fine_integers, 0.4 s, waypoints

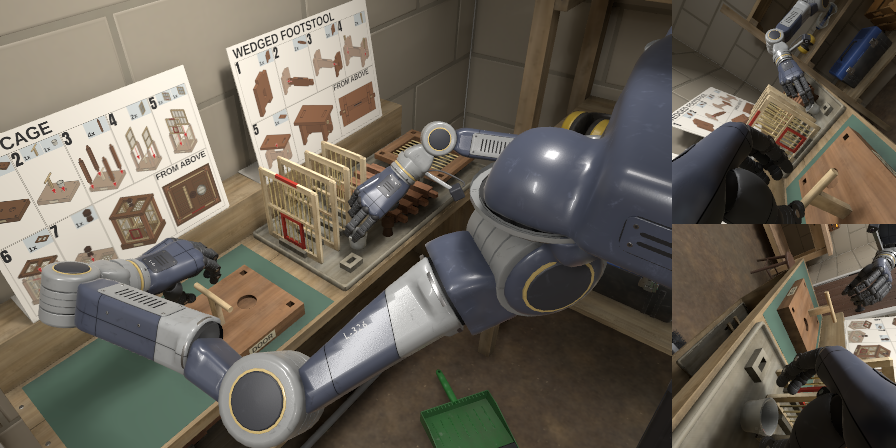R 532 -36 61, 49 11 -86, -9 99 8, 54, tips 15 13 124, 24 81 125, 6 81 125, -10 40 66, -21 39 60. L 553 336 150, 28 -37 -89, 7 93 -37, 30, tips 15 -24 124, 21 -69 126, 4 -69 126, -13 -69 122, -28 -72 109. Base. Camera -68 610 751, 58 -54 -61, -72 -70 -5
53174,-3572,6147,-857,26193,1302,5358,1494,1268,12420,2376,8117,12536,600,8135,12511,-963,4045,6636,-2119,3883,5974,55273,33648,15028,172,27962,-5465,3015,1532,-2403,12443,2066,-6907,12560,439,-6928,12574,-1285,-6947,12152,-2764,-7185,10927,0,0,0

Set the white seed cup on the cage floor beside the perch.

54544,-3255,3729,-943,26289,1333,5306,1509,1230,12409,2379,8090,12535,582,8105,12486,-970,4048,6546,-2146,3883,5933,55239,33664,15028,171,27964,-5466,3077,1543,-2391,12445,2063,-6916,12562,343,-7013,12576,-1278,-6926,12145,-2816,-7149,10917,14,-39,1
